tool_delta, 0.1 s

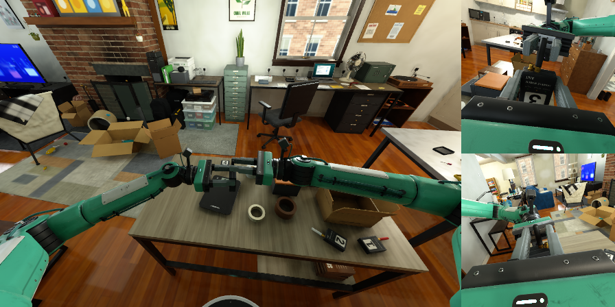R 12 355 364, -99 3 17, 17 1 99, 28. L 4 404 360, 100 1 -1, -1 0 -100, 54. Base. Head 0 40. Camera 710, 0 65 76, 100 0 0

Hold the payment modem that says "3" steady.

R500500501500494500500 L500500500500500500490 B500500500 E501500
